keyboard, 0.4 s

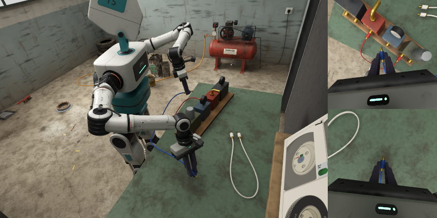R 39 776 553, 11 98 -18, -86 0 -51, 16. L 66 676 1054, 21 98 3, 13 0 -99, 16. Base. Camera 853, -7 60 80, 99 11 0

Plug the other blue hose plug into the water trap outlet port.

R> a25 r17 w90 q5 x16 L> d23 f3 w6 e11 x16
